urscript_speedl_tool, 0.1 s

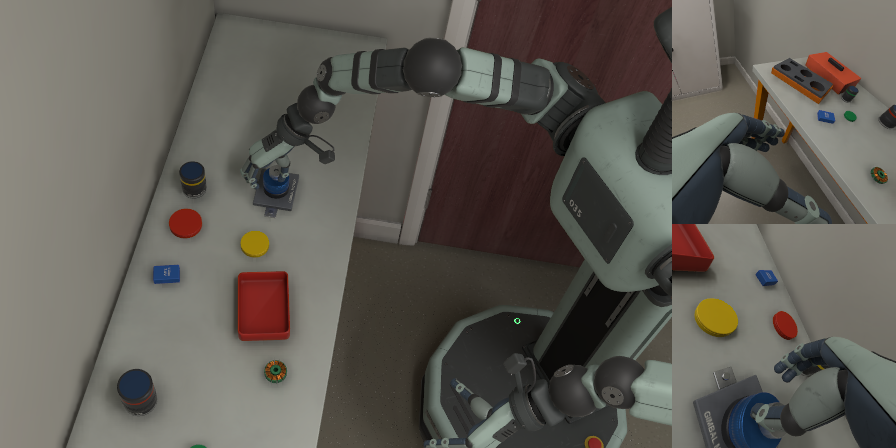R -60 1306 981, 1 100 0, -95 1 -30, 38, tips 16 15 104, 20 66 105, 5 66 105, -8 34 55. L 228 1177 455, -67 54 51, 39 -34 86, 81, tips 13 10 103, 18 -89 104, 3 -89 105, -11 -90 102. Base. Camera 2233, 5 83 56, 100 -6 0

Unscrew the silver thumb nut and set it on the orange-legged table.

speedl(in_tool([-0.036, -0.026, -0.006, 0.00, 0.00, 0.00]), a=5) # right
rq_move(124) # right
set_thumb([0.000, 0.000, 0.000]) # right
set_index([0.000, 0.000, 0.000]) # right
set_middle([0.000, 0.000, 0.000]) # right
set_ring([0.000, 0.000, 0.000]) # right
speedl(in_tool([0.000, 0.000, 0.000, 0.00, 0.00, 0.00]), a=5) # left
rq_move(0) # left
set_thumb([0.000, 0.000, 0.000]) # left
set_index([0.000, 0.000, 0.000]) # left
set_middle([0.000, 0.000, 0.000]) # left
set_ring([0.000, 0.000, 0.000]) # left
set_base([0.000, 0.000, 0.00])
